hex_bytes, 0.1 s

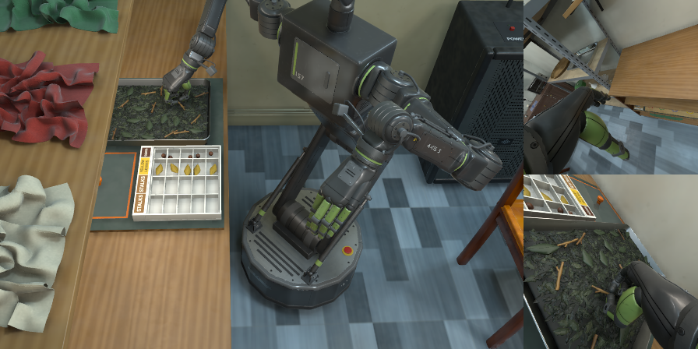R -232 1196 1309, -3 100 0, -85 -3 -53, 0, tips 17 37 106, 19 53 108, 6 43 68, -10 40 61, -21 40 55. L 182 845 618, 0 100 0, 72 0 69, 96, tips 15 12 123, 21 -106 124, 4 -106 125, -13 -107 122, -28 -104 102. Base. Camera 1231, 4 77 64, 100 -5 0

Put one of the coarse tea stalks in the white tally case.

8B18B57698217AE867FFF80080080080080080080080080080080080080080080080180A7FC800800800000800800800800800800800800800800800800800800800800800800
